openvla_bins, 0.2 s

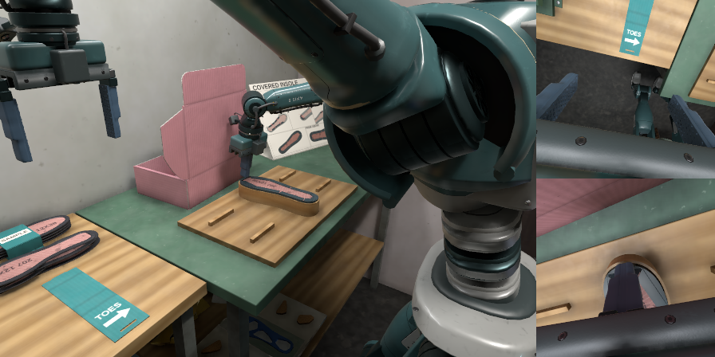R -68 -18 1045, -14 86 49, 62 -31 72, 0. L -259 -52 469, -1 91 40, 56 -33 76, 110. Base. Camera 483, 1 -91 -40

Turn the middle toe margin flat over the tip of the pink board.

129 132 129 128 128 128 0 128 128 128 128 128 128 255 128 128 128
